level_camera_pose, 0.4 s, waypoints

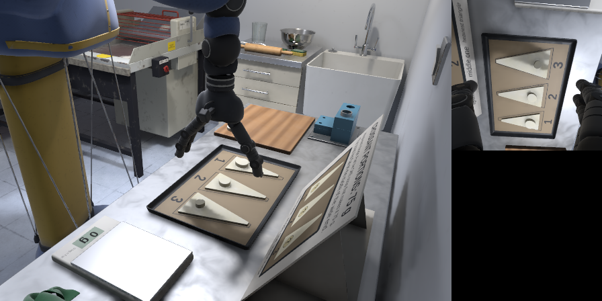R -1 410 717, 1 100 0, -89 1 46, 152, tips 0 -102 170, 15 100 173, -15 101 172. Camera 549, 2 47 88, 100 -4 0
R500603429501600500411501546152t500500500i500500500m500500500

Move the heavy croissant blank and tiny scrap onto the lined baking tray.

R500586442500600500411500546152t500501500i500499500
